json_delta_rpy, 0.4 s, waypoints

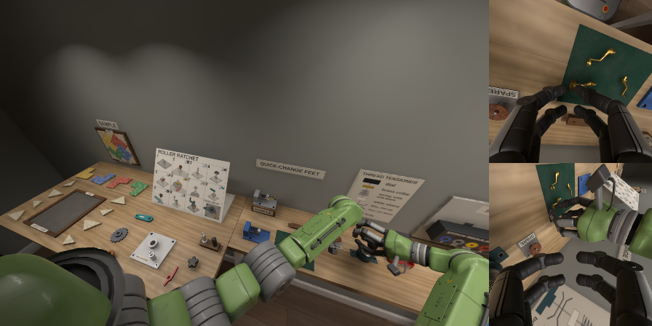R 564 -249 143, 45 75 -48, 3 52 85, 16, tips 18 -16 130, 18 16 131, -18 15 131, -18 -16 131. L 556 -123 33, 10 17 -98, -29 95 13, 10, tips 18 13 147, 18 -13 147, -18 -13 146, -18 13 147. Base. Camera 117 26 704, 77 26 -59, 32 -95 0

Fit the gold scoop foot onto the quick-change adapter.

{"right": {"position": {"x": 0.0, "y": -0.2, "z": 0.0}, "index": {"index_x": 0.0, "index_y": -0.1, "index_z": 0.1}, "middle": {"middle_x": 0.0, "middle_y": 0.2, "middle_z": 0.1}, "ring": {"ring_x": 0.0, "ring_y": -0.2, "ring_z": 0.1}}, "left": {"position": {"x": -0.2, "y": 0.2, "z": -8.0}, "rotation": {"roll": -0.4, "pitch": -0.1, "yaw": 0.0}, "thumb": {"thumb_x": 0.0, "thumb_y": 0.2, "thumb_z": 0.1}, "index": {"index_x": 0.0, "index_y": 0.0, "index_z": -0.1}, "middle": {"middle_x": 0.0, "middle_y": -0.3, "middle_z": 0.1}, "ring": {"ring_x": 0.0, "ring_y": -0.4, "ring_z": -0.8}}}
